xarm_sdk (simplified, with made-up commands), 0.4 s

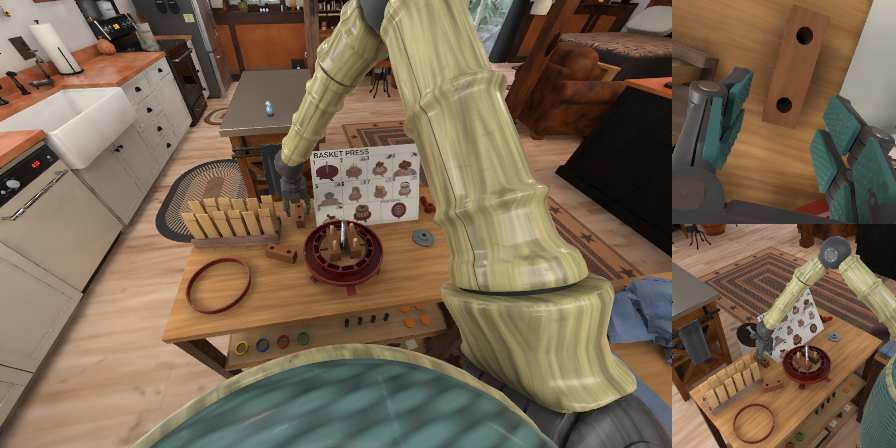R 802 -111 94, 21 -4 -98, -18 -98 0, 58. Base. Camera 126 -27 704, 65 -23 -72, -33 -94 0
arm.set_servo_cartesian([802.3, -111.3, 94.3, 179.8, -12.1, -10.2])
arm.set_gripper_position(437)
base.move(0.0, 0.0, 0.0)

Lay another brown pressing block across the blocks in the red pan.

arm.set_servo_cartesian([795.6, -112.2, 50.7, 180.2, -12.7, -10.3])
